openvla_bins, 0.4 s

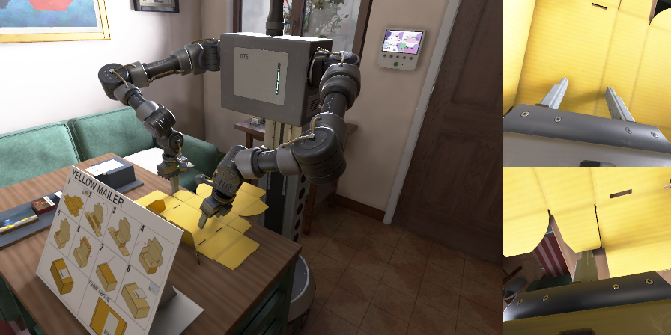R -295 84 1153, -2 89 45, -59 35 -73, 0. L -140 172 992, -38 68 63, 59 -35 73, 70. Base. Camera 629, 4 -89 -46

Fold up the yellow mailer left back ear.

132 116 120 117 134 116 1 128 128 128 128 128 128 162 128 128 128
